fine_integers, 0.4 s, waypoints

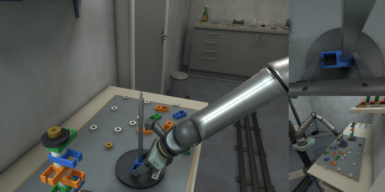R 661 258 46, 64 -2 -77, -2 -100 1, 61. Base. Camera 496 734 566, 27 -84 -46, -95 -32 2
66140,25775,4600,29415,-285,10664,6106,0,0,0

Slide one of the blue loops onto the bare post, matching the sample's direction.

66211,25814,4306,29428,-258,10666,5097,0,-22,1
